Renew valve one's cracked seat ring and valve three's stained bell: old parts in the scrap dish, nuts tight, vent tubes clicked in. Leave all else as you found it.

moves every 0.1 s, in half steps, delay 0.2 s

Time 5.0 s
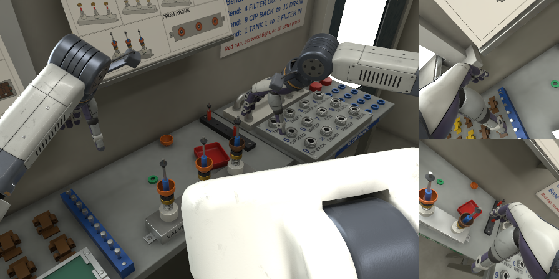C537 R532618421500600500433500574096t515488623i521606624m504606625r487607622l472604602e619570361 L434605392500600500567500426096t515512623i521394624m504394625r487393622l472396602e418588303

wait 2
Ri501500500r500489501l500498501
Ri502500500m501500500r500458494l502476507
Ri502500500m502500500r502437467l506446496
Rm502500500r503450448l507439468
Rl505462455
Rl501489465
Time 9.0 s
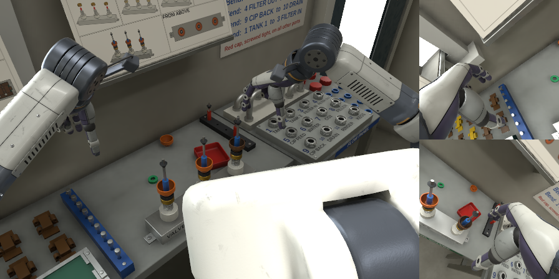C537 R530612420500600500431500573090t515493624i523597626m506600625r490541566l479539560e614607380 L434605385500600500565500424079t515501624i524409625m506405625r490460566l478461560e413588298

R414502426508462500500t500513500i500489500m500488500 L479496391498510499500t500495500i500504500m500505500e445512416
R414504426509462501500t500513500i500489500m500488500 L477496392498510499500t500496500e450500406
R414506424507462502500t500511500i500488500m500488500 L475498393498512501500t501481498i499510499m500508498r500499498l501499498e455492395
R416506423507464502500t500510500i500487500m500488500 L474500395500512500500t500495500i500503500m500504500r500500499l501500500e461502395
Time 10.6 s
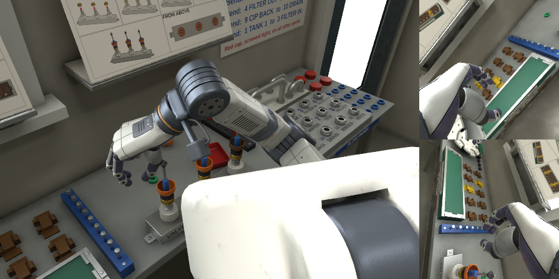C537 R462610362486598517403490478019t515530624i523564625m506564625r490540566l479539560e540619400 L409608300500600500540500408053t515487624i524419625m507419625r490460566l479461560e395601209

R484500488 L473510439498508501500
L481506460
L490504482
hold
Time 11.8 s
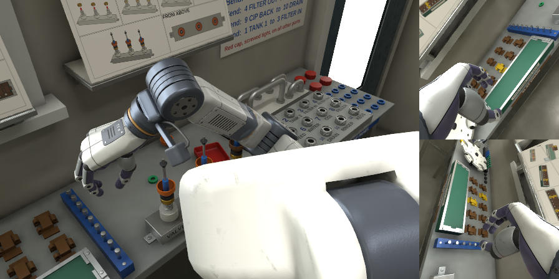C537 R454606355483597517407489466021t515529624i524565625m506565625r490540566l479539560e531615398 L400607281500600500534500406053t515487624i524419625m507419625r490460566l479461560e409600186

hold
hold
hold
hold
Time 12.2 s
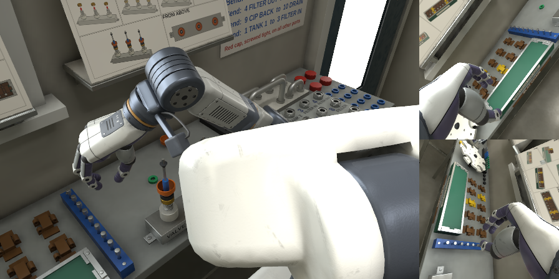C537 R454603355483597517407490466021t515529624i524565625m506565625r490540566l479539560e532611398 L400603281500600500534500406053t515487624i524419625m507419625r490460566l479461560e409595186

B500500498
B500499491
B500498479
B500496465
B500495453
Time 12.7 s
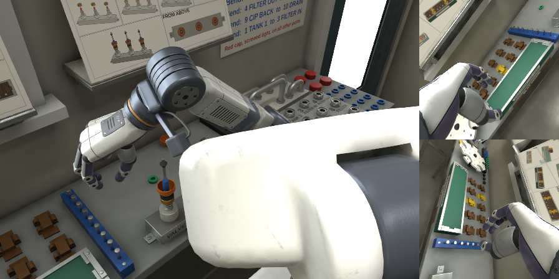C537 R455603356483597518406490467021t515529624i524565625m506565625r490540566l479539560e533611398 L400603282500600500533500405053t515487624i524419625m507419625r490460566l479461560e408595187

B500494443
B501493435
B502493429
B501492426
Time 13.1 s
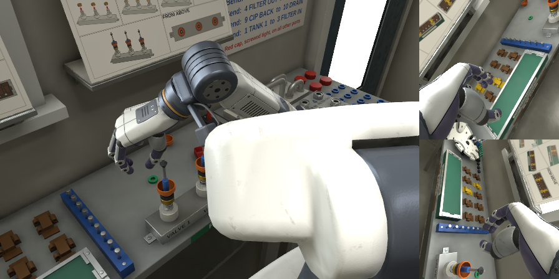C537 R469603366485597520403490480021t515529624i524565625m506565625r490540566l479539560e552611397 L405603300500600500520500402053t515487624i524419625m507419625r490460566l479461560e400595205

B501492423
B503492424
B503493427
B503493432
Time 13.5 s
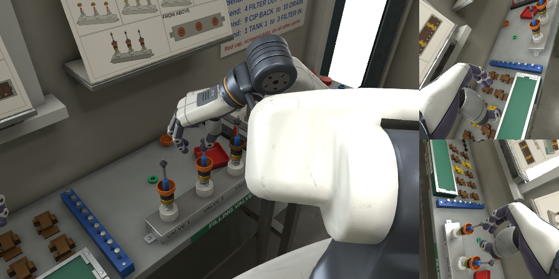C537 R495603379490597522401489501021t515529624i524565625m506565625r490540566l479539560e582611391 L418603329500600500498500400053t515487624i524419625m507419625r490460566l479461560e392595237

B503495439
B503496448
B502496459
B502497471
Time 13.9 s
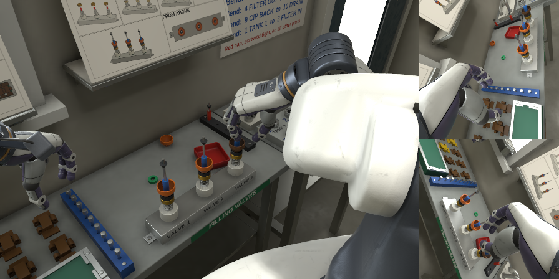C537 R520603386495597524403489522021t515529624i524565625m506565625r490540566l479539560e608611380 L435603353500600500477500403053t515487624i524419625m507419625r490460566l479461560e391595269

B501499484
L498500501
hold
hold
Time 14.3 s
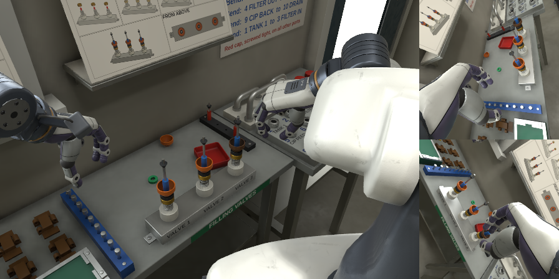C537 R532603388497597524405489531021t515529624i524565625m506565625r490540566l479539560e619611373 L444603363499600500468500405053t515487624i524419625m507419625r490460566l479461560e392595283

hold
hold
hold
hold
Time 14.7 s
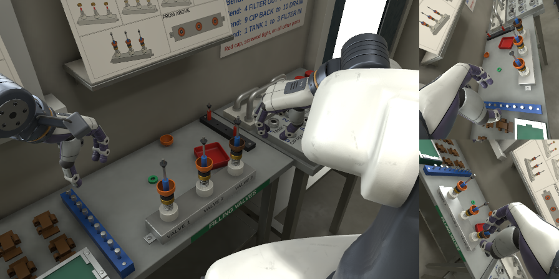C537 R532603388497597524405490531021t515529624i524565625m506565625r490540566l479539560e619611373 L444603363500600500468500405053t515487624i524419625m507419625r490460566l479461560e392595283

R485500498500498500500 L494504494500512500500
R465500496 L487510485500526500500
R439500494500496500500 L475520472500544500500
R418498492500492500500 L465526462499560498500
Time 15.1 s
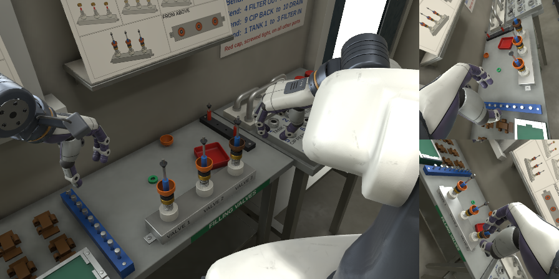C537 R531603388497597524405489530021t515529624i524565625m506565625r490540566l479539560e618611374 L443603362500600500465500406053t515487624i524419625m507419625r490460566l479461560e392595282

R403502490500490500500 L462528459499566498500
R397504492500490500500 L466526464500564500500
R397508492500492500500 L475522472500552500500
R399510491502492501500 L484514482500534500500
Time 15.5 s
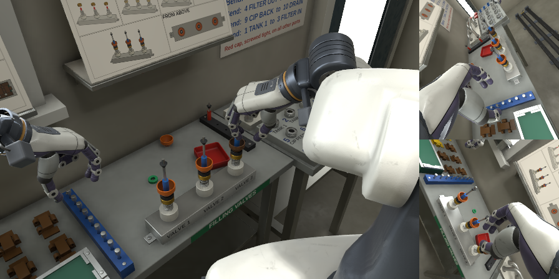C537 R515603386496597524404490526021t515529624i524565625m506565625r490540566l479539560e605608378 L437608355500600500433500426053t515487624i524419625m507419625r490460566l479461560e393595271

R398516489502490501500 L493506490500516500500
R398522489501490502500
R407526491501490502500
R418526492501492502500e448492495
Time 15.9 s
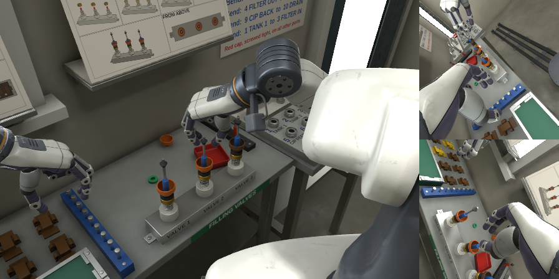C537 R491606384495597524402490519021t515529624i524565625m506565625r490540566l479539560e583606379 L433611351500600500416500446053t515487624i524419625m507419625r490460566l479461560e394595268

R442522495500494500500e472476498
R463516497e492472500
R483508499501498502500e498484501
hold
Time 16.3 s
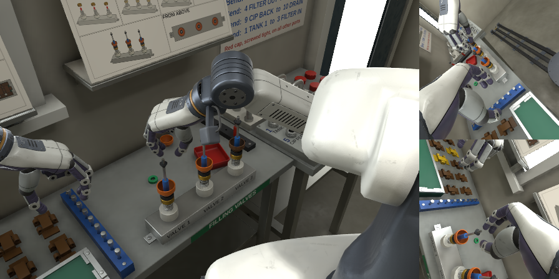C537 R476611383494597524401490514021t515529624i524565625m506565625r490540566l479539560e576602379 L433611351500600500416500446053t515487624i524419625m507419625r490460566l479461560e394595269

hold
hold
hold
R500512500
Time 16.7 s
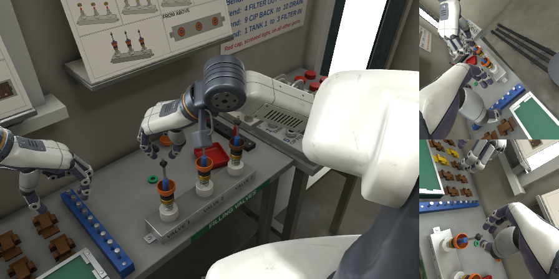C537 R475611383493597524401490513021t515529624i524565625m506565625r490540566l479539560e576602379 L433611351500600500416500446053t515487624i524419625m507419625r490460566l479461560e394595269

R500524500
R501536502
R501538502t500504500i500496500m500496500
R500536500t500504499i500499500m500498499l500500499
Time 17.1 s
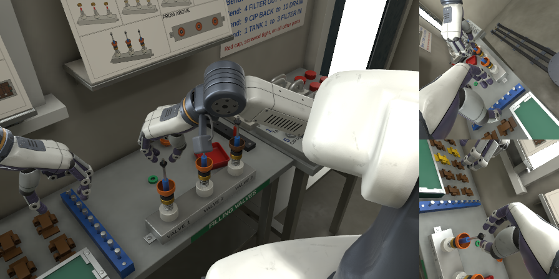C537 R474614383493597524401489513021t515529624i524565625m506565625r490540566l479539560e576603379 L433611351500600500416500446053t515487624i524419625m507419625r490460566l479461560e394595269

R500526500t500503500i500497500m500497500l501500500
Rt500503499m500498499
R501504502t500500501m500498500
Rt500502500i500499500
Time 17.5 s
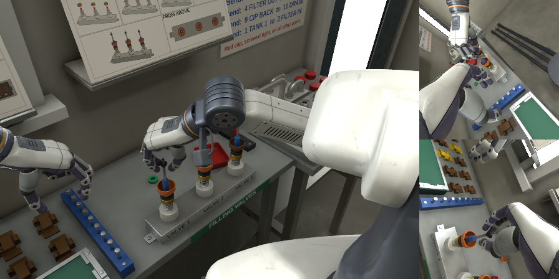C537 R475621383493597524401489513014t515533624i524562625m506562625r490540566l479539560e577608379 L433611351500600500416500446053t515487624i524419625m507419625r490460566l479461560e394595269

Rt500502500i500496500m500497500
Rt500504500i500496500m500496500
Rt500504500i500495500m500496500
Ri500495500m500496500
Rt500504500i500495500m500496500
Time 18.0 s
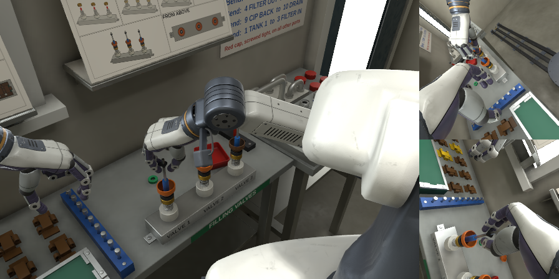C537 R475621383493597524401489513007t515536624i524558625m506558625r490540566l479539560e578608379 L433611351500600500416500446053t515487624i524419625m507419625r490460566l479461560e394595269

Rt500504500i500495500m500496500
Rt500504500i500499499m500496500
Rt500501499i499498499m501500500
Rt500505498i499496499m500499499r500500498l500500498
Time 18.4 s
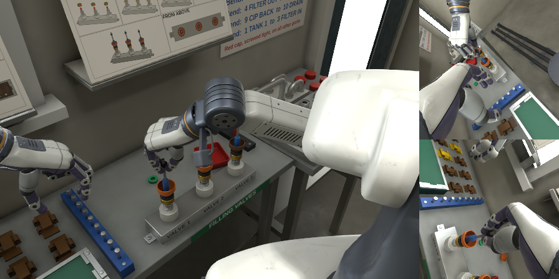C537 R475621383493597524401489513000t515540624i524554626m506554625r490540566l479539560e578608379 L433611351500600500416500446053t515487624i524419625m507419625r490460566l479461560e394595269

R500500500t500504498i499497499m500500499r500500497
Ri499496499l500500497
Rt500504499m500499500r500500497
Rt501506499r500500497l500500498
Rt501507498i499496498m500498499r500500497l500500498
Rt501505498m500499499r500500497l500501498
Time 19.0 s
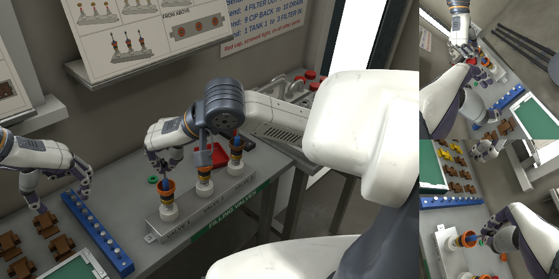C537 R475621383493597524401490513000t515541624i524553626m506552625r490540563l479539557e578608379 L433611351500600500416500446053t515487624i524419625m507419625r490460566l479461560e394595269

Ri499496499r500501498l500501498
Rt501506498i499496499m500498499
Rt501507498i499495499m500497499r499501499l500501498
Rr499501498
hold
Rr500501499l500501499
hold
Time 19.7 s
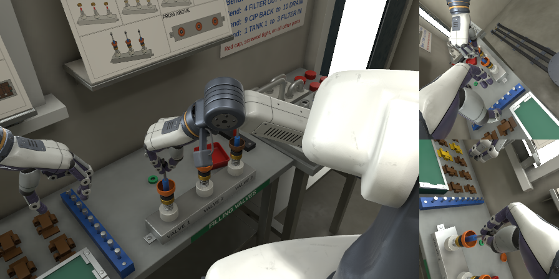C537 R475621383493597524401490513000t515541624i524552626m507552625r490541558l478541552e578608379 L433611351500600500416500446053t515487624i524419625m507419625r490460566l479461560e394595269

hold
R500490500
R500482500
R500472500t500507498m499498499l501499500
R502464499
R501470498t500506498l501499501
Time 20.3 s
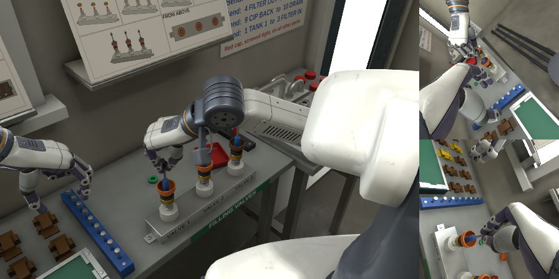C537 R474619383493597524401490513000t515541624i524551626m507552625r490542557l478542552e577607379 L433611351500600500416500446053t515487624i524419625m507419625r490460566l479461560e394595269

R500472500i499497499m500498499r500500501l500500501
R498470501e501462502
R500472500l500500501e509454501
R502480499e504466501
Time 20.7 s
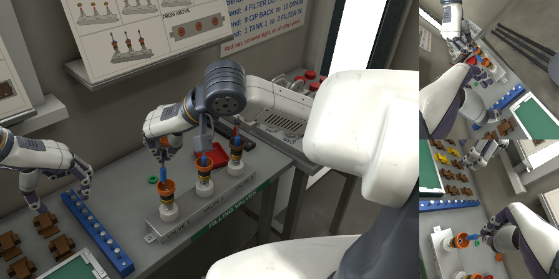C537 R475613383493597524401490513000t515541624i524551626m506552625r490542558l478541552e576603379 L433611351500600500416500446053t515487624i524419625m507419625r490460566l479461560e394595269

Re500488500
hold
hold
hold
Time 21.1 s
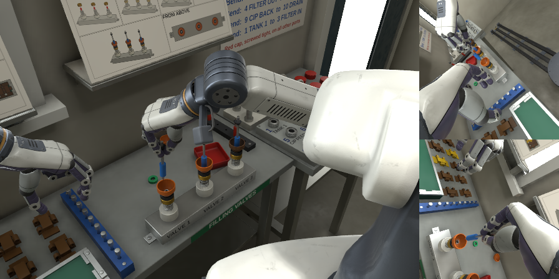C537 R475609383493597524401490513000t515541624i524551626m506553625r490542558l478541553e577597379 L434611351500600500416500446053t515487624i524419625m507419625r490460566l479461560e394595269

R512500498t501505499r500500501 L514506510
R528498496t501504499i499498499m500498499 L530514524
R549496495l501499501 L553522544
R567496494r500500501 L570528558
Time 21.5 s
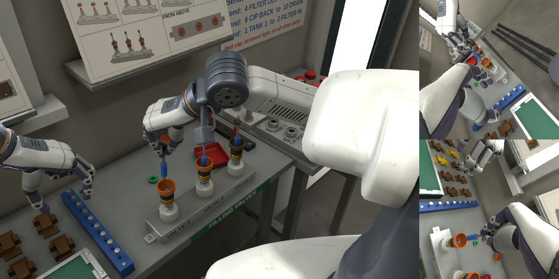C537 R477609382493597524401490513000t515541624i524551626m506553625r490542559l478541553e580597379 L436613353500600500416500446053t515487624i524419625m507419625r490460566l479461560e393595271

R583496498t500504499 L583532565
R594494507 L588534567
R596494525 L588534569
R589496544 L586532570e510514608
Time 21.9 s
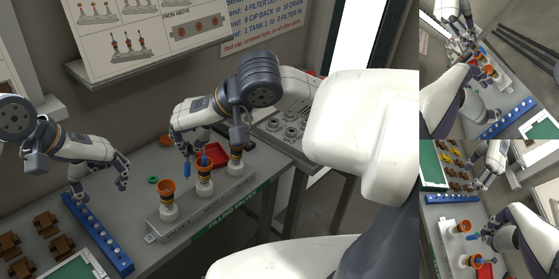C537 R493608382493597524401489513000t515541624i524551625m506553625r490542560l479540554e594600380 L452619366500600499416500446053t515487624i524419625m507419625r490460566l479461560e392597289

R573498561 L579532566e515510598
R556498575 L573530559
R539500574 L556524546
R524500566 L539514530
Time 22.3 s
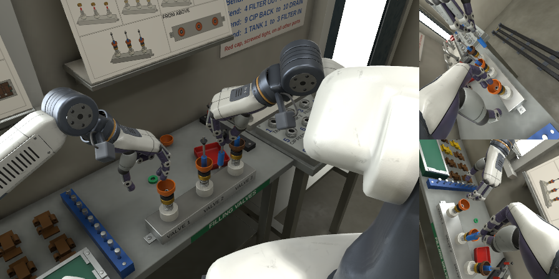C537 R508608392493597524401489513000t515541624i524551625m506553625r490542560l479540554e606602378 L467625378500600499416500446053t515487624i524419625m507419625r490460566l479461560e394600306

R513502548 L517506514
R506500532
R502500514
R499498504
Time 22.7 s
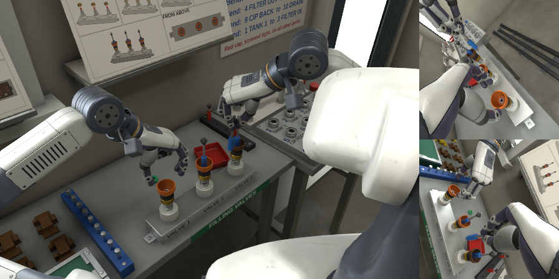C537 R513608405493597523401489513000t515541624i524551625m506553625r490542560l479540554e609604377 L474628384500600500416500446053t515487624i524419625m507419625r490460566l479461560e397601317

hold
hold
hold
L500516500
L500534500t500495500i500505500m500505500
